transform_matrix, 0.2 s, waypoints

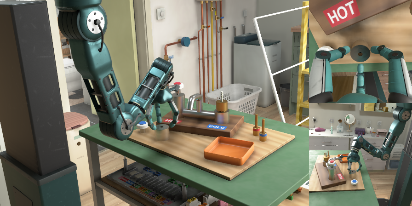R 433 90 75, 0 0 -100, -53 -85 0, 60, tips 0 -39 152, 33 19 152, -33 19 152. Base. Camera -512 -925 631, 63 70 -32, 73 -68 -6
matrix: 0.850 -0.527 0.003 0.433 -0.527 -0.850 -0.004 0.090 0.005 0.001 -1.000 0.075; gripper: 0.060; thumb: 0.000 -0.039 0.152; index: 0.033 0.019 0.152; middle: -0.033 0.019 0.152
base: 0.000 0.000 0.000

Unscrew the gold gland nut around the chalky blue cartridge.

matrix: 0.826 -0.563 0.003 0.437 -0.563 -0.826 -0.004 0.088 0.005 0.001 -1.000 0.120; gripper: 0.068; thumb: 0.000 -0.042 0.152; index: 0.036 0.021 0.152; middle: -0.037 0.021 0.152
